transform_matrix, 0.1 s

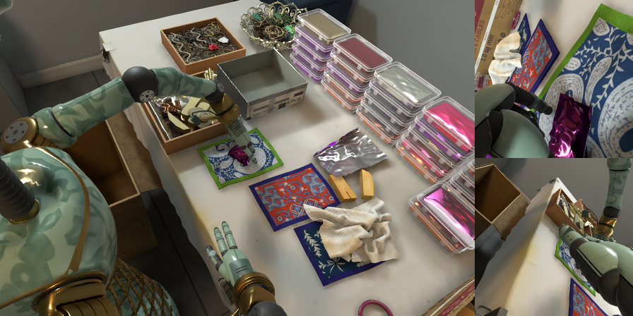R 315 -178 853, 10 15 -98, 20 97 17, 25, tips 47 87 62, 22 121 81, 4 129 86. L 533 130 762, 31 4 -95, -14 99 0, 57, tips 12 8 104, 13 -87 104, 5 -37 63. Camera 192 -335 1476, 34 50 -79, 87 -50 6
right matrix: -0.974 0.202 0.099 0.315 0.215 0.965 0.148 -0.178 -0.066 0.165 -0.984 0.853; gripper: 0.025; thumb: 0.047 0.087 0.062; index: 0.022 0.121 0.081; middle: 0.004 0.129 0.086
left matrix: -0.943 -0.135 0.305 0.533 -0.129 0.991 0.040 0.130 -0.308 -0.001 -0.951 0.762; gripper: 0.057; thumb: 0.012 0.008 0.104; index: 0.013 -0.087 0.104; middle: 0.005 -0.037 0.063

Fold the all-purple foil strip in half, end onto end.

right matrix: -0.974 0.202 0.099 0.316 0.215 0.965 0.148 -0.178 -0.066 0.166 -0.984 0.853; thumb: 0.046 0.088 0.062; index: 0.022 0.120 0.082; middle: 0.004 0.128 0.087
left matrix: -0.943 -0.132 0.304 0.534 -0.127 0.991 0.036 0.131 -0.306 -0.005 -0.952 0.764; gripper: 0.054; thumb: 0.014 0.005 0.105; index: 0.013 -0.085 0.104
